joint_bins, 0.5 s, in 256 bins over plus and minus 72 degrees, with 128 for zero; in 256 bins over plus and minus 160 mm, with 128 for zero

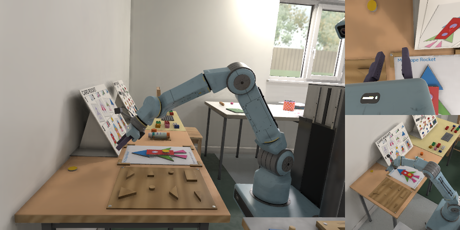R joints -23 31 -31 94 45 27 125, 710 34 69, 67 7 -74, 13 -99 3, 41. Torso joints 253. Base. Camera 570 870 349, -7 -98 -19, -100 6 6

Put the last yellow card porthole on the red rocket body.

121 159 112 84 127 136 159 145 128 128 128 128
